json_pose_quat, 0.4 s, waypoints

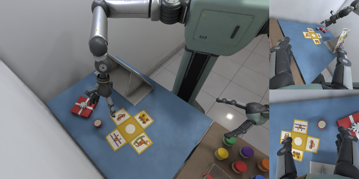R 529 -442 150, 43 1 -90, -31 -94 -16, 126, tips 0 -75 145, 23 74 147, 0 74 147, -23 74 147. L 446 106 235, 31 -89 -33, -81 -43 41, 126, tips 0 76 145, 23 -74 147, 0 -74 147, -23 -74 147. Base. Camera 832 -145 826, -55 -22 -81, -33 94 -3
{"right": {"position": [0.529, -0.442, 0.150], "rotation": [0.045, -0.960, 0.171, -0.217], "gripper": 0.126, "thumb": [0.000, -0.075, 0.145], "index": [0.023, 0.074, 0.147], "middle": [0.000, 0.074, 0.147], "ring": [-0.023, 0.074, 0.147]}, "left": {"position": [0.446, 0.106, 0.235], "rotation": [0.435, 0.752, -0.313, 0.385], "gripper": 0.126, "thumb": [0.000, 0.076, 0.145], "index": [0.023, -0.074, 0.147], "middle": [0.000, -0.074, 0.147], "ring": [-0.023, -0.074, 0.147]}, "base": [0.000, 0.000, 0.000]}

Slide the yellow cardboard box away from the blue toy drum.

{"right": {"position": [0.543, -0.404, 0.141], "rotation": [-0.009, -0.975, 0.149, -0.163]}, "left": {"position": [0.446, 0.107, 0.235], "rotation": [0.435, 0.752, -0.313, 0.384]}}
